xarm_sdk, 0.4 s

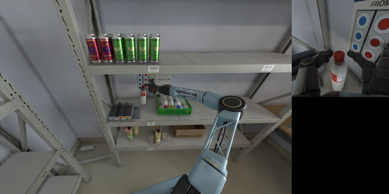R 939 -39 1148, 75 64 -18, 65 -76 0, 43, tips 0 -35 176, 30 125 157, 0 32 178, -30 124 157. Base. Head -15 34. Camera 26 179 1651, 80 -22 -56, -27 -96 0
arm.set_servo_cartesian([939.5, -39.4, 1148.2, -179.7, -79.8, 40.3])
arm.set_gripper_position(239)
arm.move_thumb(0.0, -34.5, 176.0)
arm.move_index(30.3, 124.6, 157.1)
arm.move_middle(0.0, 31.7, 178.4)
arm.move_ring(-30.3, 124.3, 157.2)
base.move(0.0, 0.0, 0.0)
head.move(-15.5, 34.1)

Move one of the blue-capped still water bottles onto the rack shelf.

arm.set_servo_cartesian([938.4, -41.2, 1154.5, -179.8, -78.9, 40.4])
arm.set_gripper_position(241)
arm.move_thumb(0.0, -34.4, 176.1)
arm.move_index(30.3, 124.4, 157.5)
arm.move_middle(0.0, 31.6, 178.5)
arm.move_ring(-30.3, 124.4, 157.0)
